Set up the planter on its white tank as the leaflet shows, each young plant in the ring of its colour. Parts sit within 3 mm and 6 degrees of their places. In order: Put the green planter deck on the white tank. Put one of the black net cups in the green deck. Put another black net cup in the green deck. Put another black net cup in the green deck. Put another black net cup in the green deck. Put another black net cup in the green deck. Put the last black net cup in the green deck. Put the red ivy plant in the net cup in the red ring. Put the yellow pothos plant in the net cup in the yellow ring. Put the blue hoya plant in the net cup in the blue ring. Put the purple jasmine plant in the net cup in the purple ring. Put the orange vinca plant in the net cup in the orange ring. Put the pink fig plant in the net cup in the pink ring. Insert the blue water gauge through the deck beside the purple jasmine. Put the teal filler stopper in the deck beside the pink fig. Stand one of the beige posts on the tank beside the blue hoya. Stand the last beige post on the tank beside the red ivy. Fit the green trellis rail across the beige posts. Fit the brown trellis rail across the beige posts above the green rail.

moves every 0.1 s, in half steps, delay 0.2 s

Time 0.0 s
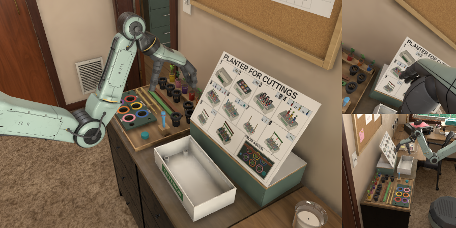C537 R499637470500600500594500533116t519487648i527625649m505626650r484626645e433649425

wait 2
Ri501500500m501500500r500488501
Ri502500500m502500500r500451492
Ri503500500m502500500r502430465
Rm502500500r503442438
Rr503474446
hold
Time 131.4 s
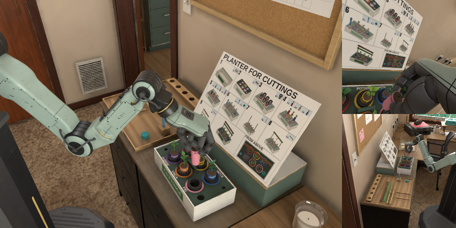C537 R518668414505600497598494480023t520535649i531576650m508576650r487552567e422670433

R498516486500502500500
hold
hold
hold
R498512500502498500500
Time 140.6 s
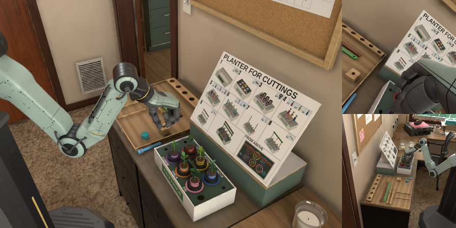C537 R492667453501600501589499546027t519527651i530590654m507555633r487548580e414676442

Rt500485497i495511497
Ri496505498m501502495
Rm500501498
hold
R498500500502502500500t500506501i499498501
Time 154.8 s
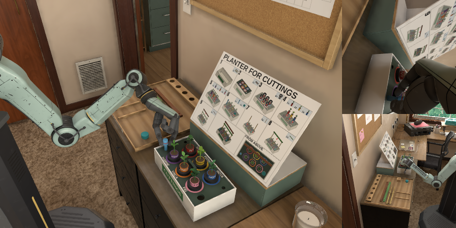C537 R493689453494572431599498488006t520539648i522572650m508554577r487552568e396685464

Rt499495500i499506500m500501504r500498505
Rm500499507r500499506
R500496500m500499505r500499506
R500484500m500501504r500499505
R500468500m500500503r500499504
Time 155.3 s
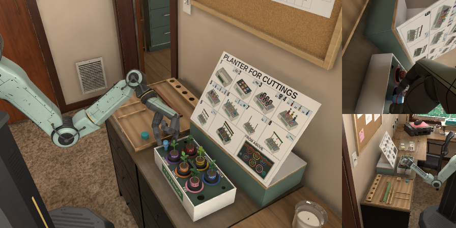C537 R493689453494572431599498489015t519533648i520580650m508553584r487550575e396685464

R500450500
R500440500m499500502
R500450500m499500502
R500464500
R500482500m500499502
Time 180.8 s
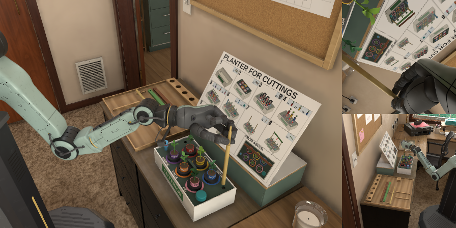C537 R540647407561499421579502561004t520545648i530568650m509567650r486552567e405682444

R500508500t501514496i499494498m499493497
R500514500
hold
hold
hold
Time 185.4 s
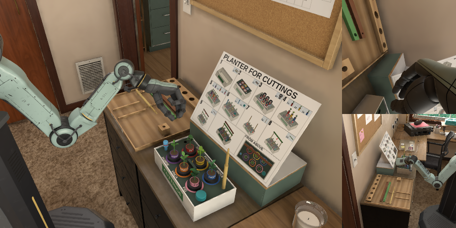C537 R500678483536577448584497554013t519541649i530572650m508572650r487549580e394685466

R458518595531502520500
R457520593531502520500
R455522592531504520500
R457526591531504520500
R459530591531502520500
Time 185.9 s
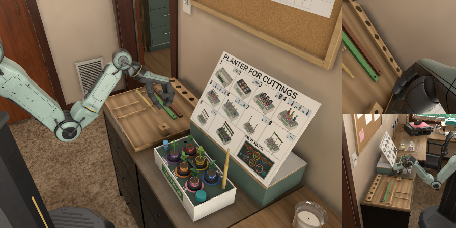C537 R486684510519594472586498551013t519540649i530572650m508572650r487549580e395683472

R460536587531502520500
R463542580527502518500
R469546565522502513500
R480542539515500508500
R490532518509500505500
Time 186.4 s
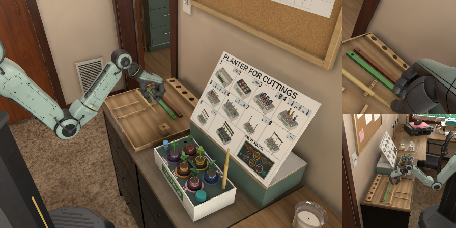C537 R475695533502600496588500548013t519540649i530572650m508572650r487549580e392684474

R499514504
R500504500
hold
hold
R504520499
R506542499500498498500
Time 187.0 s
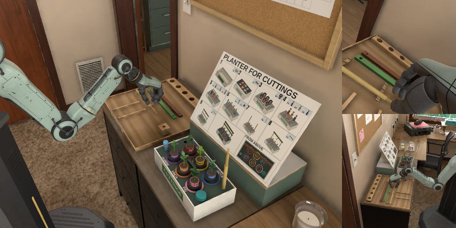C537 R474699536500600500588500548013t519540649i530572650m508572650r487549580e390685473

R504546497
R502538500t500502500i500497500m500499500
R500522500t500505500i500494500m500495500
R500510500t500505500i500494499
Rt500505500i500493499m500495500
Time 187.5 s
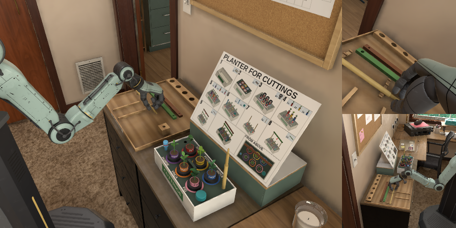C537 R475708536500600499587500549011t519541649i530571650m508572650r487549580e387686470

Rt500501500i500498500m500499500
Rt501507498i499497499m500498499r500500499
Rt501512495i499494497m499496497r500500496
Rt501511496i499495498r500500497
Rt500503500i500498500m500499500r500500501
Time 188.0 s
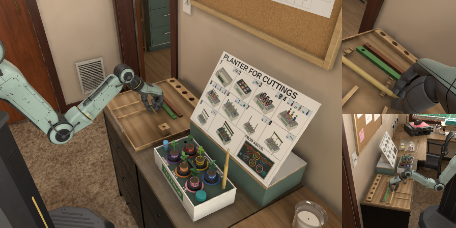C537 R475709536501600500587500549005t519544649i531567650m508568650r487549579e387686470

Rt500498501i500501501m501501501r500500503
Rt500498501
Rt500498500i500501500m500501500
Rt500498500i500502500m500502500
Rt500496500i500504500m500504500
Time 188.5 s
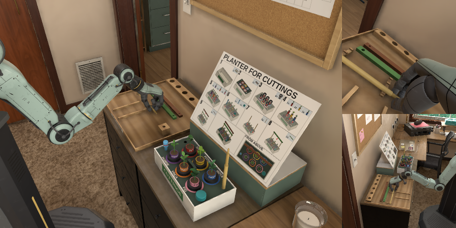C537 R475709536501600500587500549007t519543649i531568651m509569650r487549580e387686470

Rt500494500i500505500
Ri500503500
Rt500496500
hold
hold
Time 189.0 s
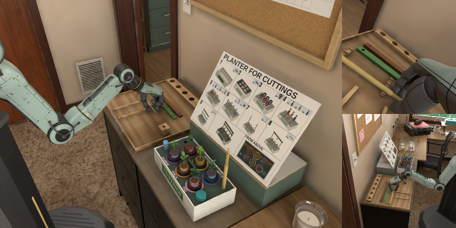C537 R475709536501600500587500549017t519537649i531573651m509573650r487549580e387686470

hold
R500498500t501500500
R500494500t501503500i500495499m499497500
R500496500t500507499i500492499m499494499
Rt500507499i500493499
Rt500506500i500494500m500495500
Rt500499500i499500500m500496500
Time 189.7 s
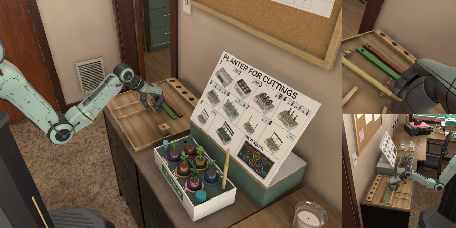C537 R475708536501600500587500549009t520540649i531567650m508569650r487549580e387686470

Rt500499500m500495500
Rt500506498i499495498m500499499r500500499
Rt501514496i499492498m500498498r500500496
R500490500t501518495i499491497m500497497
R498478500t501515495m500495497r500500496
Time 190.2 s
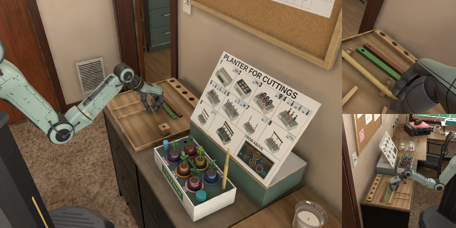C537 R475708536501600500587500549006t520541649i531566650m508565650r487549579e387686470

R498474500i498491497m499494497r500500497
R500478500t502514496r500500497
R502486500r500501497
hold
R500498500r500501497
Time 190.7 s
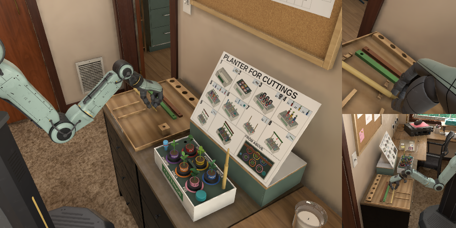C537 R475703536501600500587499549004t519543648i531565651m508567650r487549573e389685471

hold
R500498498r500501497
R504490489495500497500
R511478476489498494500
R518462461480498489500
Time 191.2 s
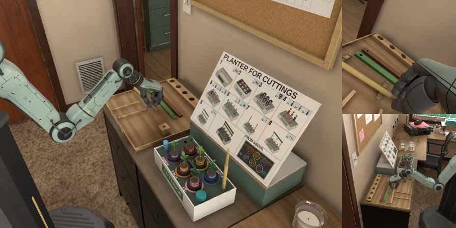C537 R475703535501600499587500549004t519543649i531565651m508567650r486551569e389685471

R527448448471498484500
R529444439467496481500
R529440437466496479500
R529440435467496481500
R529442437467498481500
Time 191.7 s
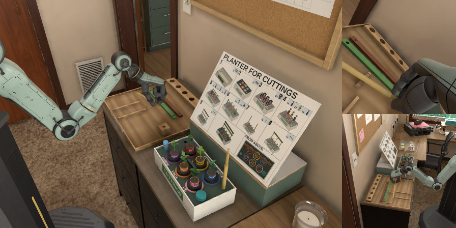C537 R482690521516596477586498551004t519543649i531565651m508567650r486551568e393684474

R529444437466498479500
R529446439465496479500t503514495i498491496r500501499
R529446439465496479500
R528448441466498479500
R528450441466498479500
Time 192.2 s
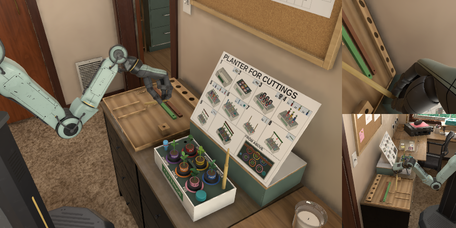C537 R491674503534580450583498555004t519543649i531565650m508567650r486551568e395683474

R526452442466498479500
R526454444467496481500
R526456446467496481500
R526456446466496479500
R524456446466496479500
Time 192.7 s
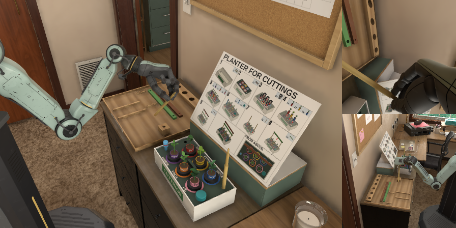C537 R499659486549553431582499558004t519543648i531565650m508567650r486552567e395683472

R524456444466498479500
R524458444466498479500
R525460448467496481500
R523466450471496480500
R518484461478498485500
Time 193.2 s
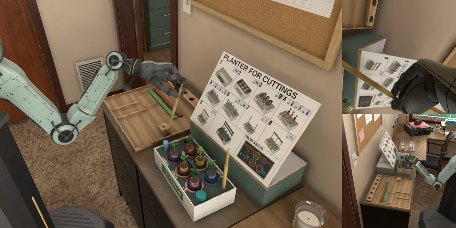C537 R507646470558519421580502560004t519543648i531565650m508567650r486552567e392686466

R512506474484498490500t504514496i497491497
R506522487491498493500
R501530496
R500522500
hold
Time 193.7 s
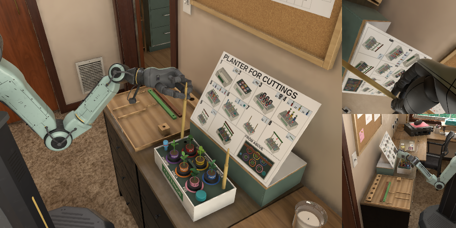C537 R511645463561500421579503561004t520543648i530565650m507566649r486552567e387688461

hold
hold
R498502500502500498500
R498506500503500495500
R500508500503500493500
R500508498503500493500
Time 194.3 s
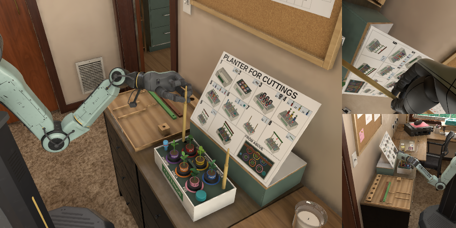C537 R511647463561500421579502561004t520543649i530565650m507566649r486552567e385688461

R500508500
R500506500
R500510500500500498500
R498514500
R498510500500500500500
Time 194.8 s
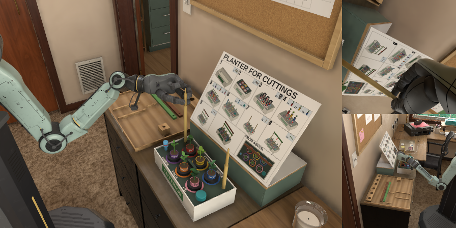C537 R511649463561499421579498561004t520543649i530565650m507566649r486552567e384689460

hold
hold
R500514500
R500530500
R500540502498500500500
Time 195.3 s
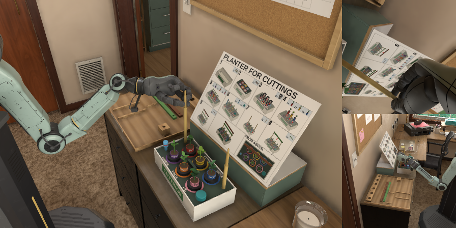C537 R511651463561499421579497561004t520543649i530565650m507566649r486552567e382689459

R500542502
R500536502
R500524500
R500510500
hold
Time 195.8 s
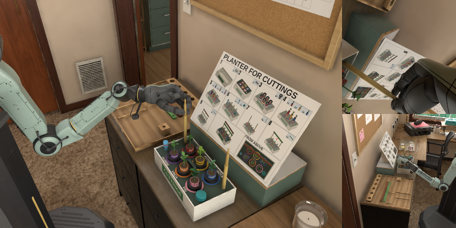C537 R511661463561499421579498561004t520543649i530565650m507566649r486552567e379690458

R500500500
hold
R500502500
R500514500
R500524500t502511497i499492497m500496498
R498518500t501504499i500497499m500499499
R498508500t500499500i500501500m500501500
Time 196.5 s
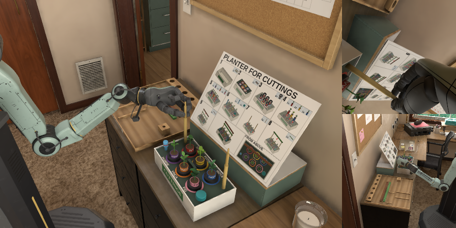C537 R511664463561499421579498561004t520543649i530565650m507566649r486552567e378690457

R500502500
Ri499501500m500501500
Rt500499500m500501500
Rt500497500i500503500m500503500
Rt500493499i500508499m500507500r500499503
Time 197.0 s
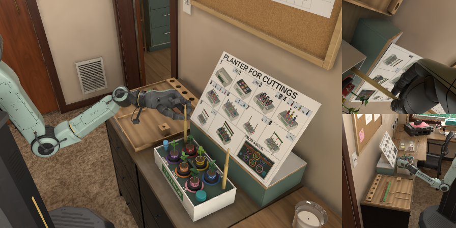C537 R511666463561499421579498561008t519541649i530567651m508568650r486552567e377690457

Rt500494499i500510499m500508500r500499506
Rt500497500i500507500r500499506
Rt500500501r500499507
R496500503r500499506
R492500511r500498505
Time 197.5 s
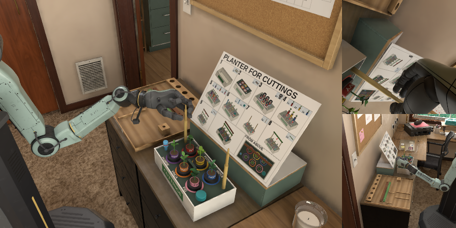C537 R511666463561499421579498561023t519534648i530577650m508576649r487550573e377690457

R485500518
R481500525
R482502529502500502500t500504500i500496500m501498501
R489504534511500506500t500506500i500494500m501496501
R492506542520500509500t500506500i500494500m500495500
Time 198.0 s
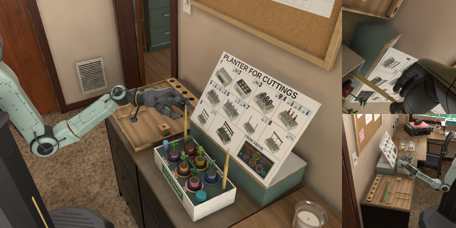C537 R507666467561499421579498561023t519535649i530577650m508576650r487548579e376691458

R490510556526498514500t500503499i500498499m500498499
R488516567531498518500t501507498i500496499m500496498r500500499
R488514571533500517500t500500499i500499500m500499500r500500501
R490516570535500517500t500504499i500498499m500498499r500500499
R490516570535498519500t500507498i500496499m500497499r500500497
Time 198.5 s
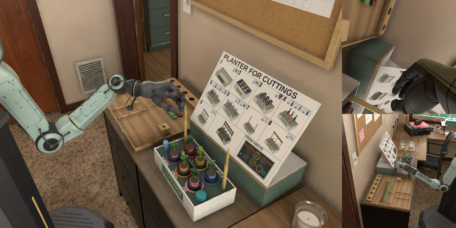C537 R504670482561523424579494561007t520544648i530569650m508571649r487548579e381689464

R490516570535498519500t501512497i499495498m499495498
R490516568535498517500r500500496
R488516569535498517500t499492503i501504502m500502502r500500502
R490516568535498519500i501504502r500500504
R490518568535498519500
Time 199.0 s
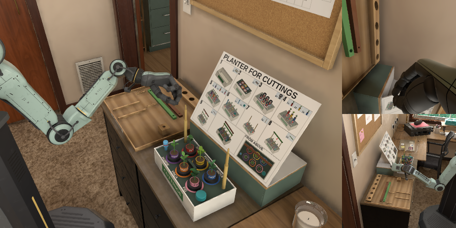C537 R501676502555556438580488559000t520552646i530566648m507566648r487548575e388686472

R490518568535498519500
R490518566535498517500
R492520566535498517500
R492522566535498519500
R492522566535498519500
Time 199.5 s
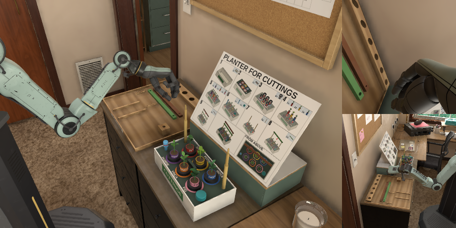C537 R497682522543581461581483555008t519543649i531569650m508569650r487548580e393682477

R492524566535498517500
R490526566537498517500
R489530564535498517500
R493534560533498517500
R494536552528500514500
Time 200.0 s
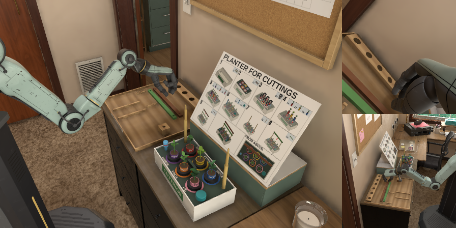C537 R494690542528596491584480551008t519543649i531569650m508569650r487548580e396681480

R495534535522500509500
R497526519513498504500
R499512506
R500504500502500500500
hold
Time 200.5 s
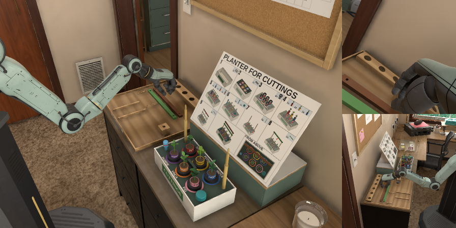C537 R492698553518598509586480547008t519543649i531569650m508569650r487548580e396681479

hold
R500516500
R502534500
R500540500
R502532502
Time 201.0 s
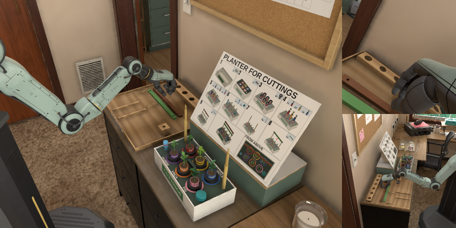C537 R492701553518598510586479547008t519543649i531569650m508569650r487548580e395682478

R511518506
R522506511
R526504514
R524500513t501499500
R513488506
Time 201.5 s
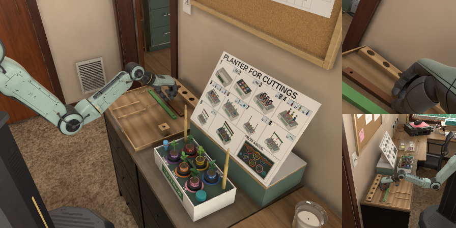C537 R495706555518598510586479547008t519543649i531569650m508569650r487548580e397680480

R500474500500500500500i500501500m500501500
R486472490497500505500t500496500i500504500m500505500
R475480480494500511500t500493500i500508500m500508500
R463492469490500518500t500492500i500508500m500508500
R456498464489500522500t500494500
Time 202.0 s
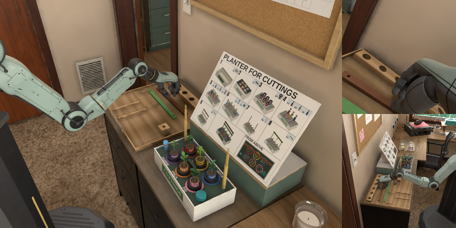C537 R495701554516598508586482548013t520540649i531572650m508572650r487548580e399679481

R463500469489500520500
R476500477492500513500m500501500
R488500490495500509500
R495500497
hold
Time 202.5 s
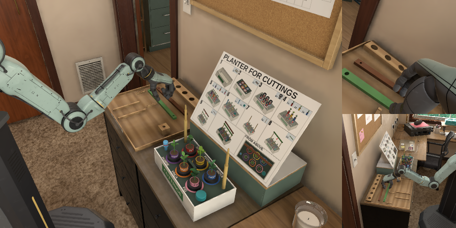C537 R486701546501600500588499548027t519533649i531579650m508579650r487548580e399679480

hold
R500516500
R502534500
R500538500
R500530500t500502500i500497500m500498500
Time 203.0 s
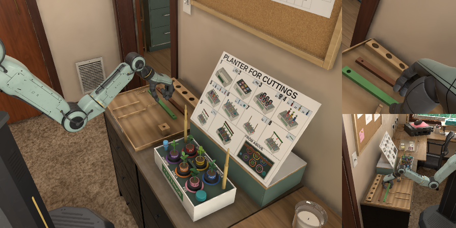C537 R486703546500600500588500548027t519533649i531579650m508579650r487548580e399680479

R500516500t500506500i500494500m500495500
R500506500i500494500m500495500
Rt500505500i500494500m500495500
Rt500505500i500494500m500495500
Rt500499500i500499500m500495500
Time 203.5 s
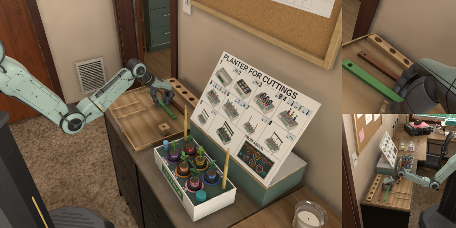C537 R486709546500600500588500548017t520538649i531573650m508574650r487548580e398680478

Rt500503499i499497499m500499499
Rt501509497i499495498m500498498r500500498
Rt501514496i499494498m500497498r500500496
R500498500i499493498m500495498
R500484500r500500496
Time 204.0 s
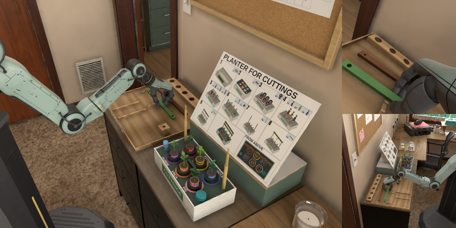C537 R486709546500600500588500548015t520539649i531571650m508572650r487548578e398681478

R502468498r500500497
R506454487498500502500r500500497
R512446472497502505500m499495498r500501497
R521440448497502507500
R528436429497502509500r500501497
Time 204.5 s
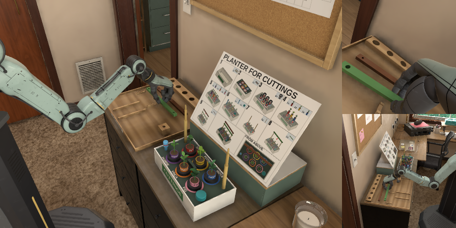C537 R487701544499600499588501548014t519539649i531571651m509572650r487548573e401679480

R532438418495502507500
R534442414495502507500t502512497r500501497
R535444412497502507500
R537444412497502505500
R538444413r500502499
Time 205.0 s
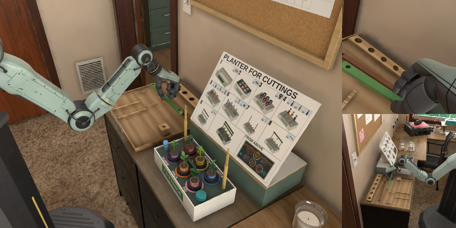C537 R495685524493600496588508546014t519539649i531571651m508572650r487550568e413674475

R540444415498500502500
R542446415
R544448415
R544450413502502500500
R544450413502502498500
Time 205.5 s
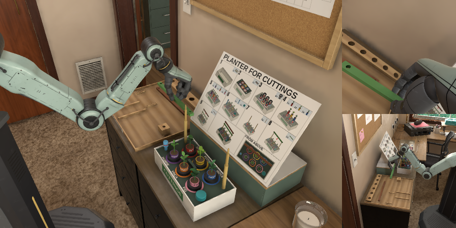C537 R506670500491600495588510546014t519539649i531571651m508572650r487552567e426666467

R544450413501500496500
R544450415501500496500
R542452413501502496500
R539454409501502496500
R533458406503500495500
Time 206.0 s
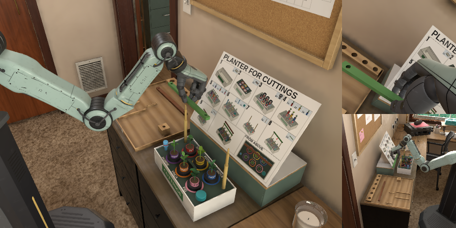C537 R518656476494600497589507545014t519539649i531571651m508572650r487552567e438656454

R526462401503500493500
R519468398
R515474397501500496500
R510484402501498496500
R505494408499498496500
